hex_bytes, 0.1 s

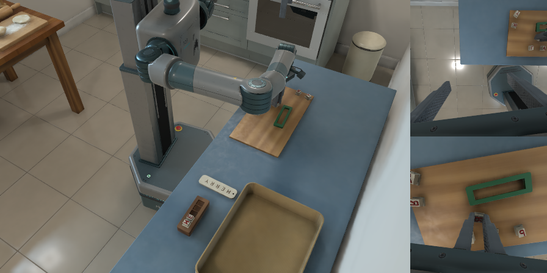R 304 1060 1170, 0 100 0, -75 0 -66, 19. L 352 778 1487, 0 100 0, -37 0 -93, 128. Base. Camera 1890, -1 74 67, 100 1 0

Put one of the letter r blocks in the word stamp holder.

7FB80A7E2800800800EC7800800800800800800000800800800
